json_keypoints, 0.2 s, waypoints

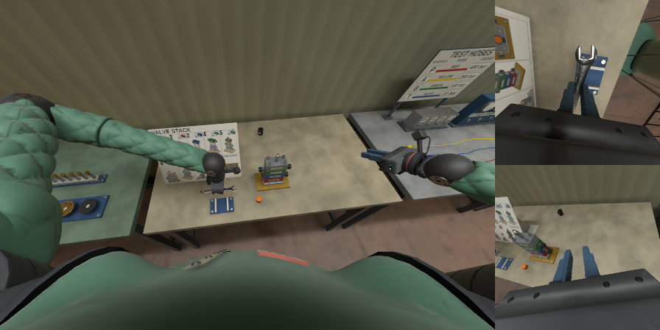R 527 -450 319, 72 39 -57, 48 -88 0, 20. L 471 129 108, 0 0 -100, -100 -6 0, 13. Base. Head 1 55. Camera 131 -2 809, 57 1 -82, 2 -100 0
{"right": {"points": [440.7, -497.5, 387.6, 517.5, -432.6, 319.0, 536.7, -467.8, 318.9]}, "left": {"points": [471.6, 128.4, 227.7, 454.6, 127.8, 107.7, 487.9, 129.7, 107.6]}, "base": [0.0, 0.0, 0.000], "head": [0.016, 0.962]}

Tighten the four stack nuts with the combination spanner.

{"right": {"points": [440.8, -497.6, 387.5, 517.5, -432.7, 319.0, 536.8, -467.9, 318.9]}, "left": {"points": [445.6, 123.1, 175.7, 435.2, 122.4, 55.7, 455.2, 124.6, 55.7]}, "base": [0.0, -0.1, -0.001]}
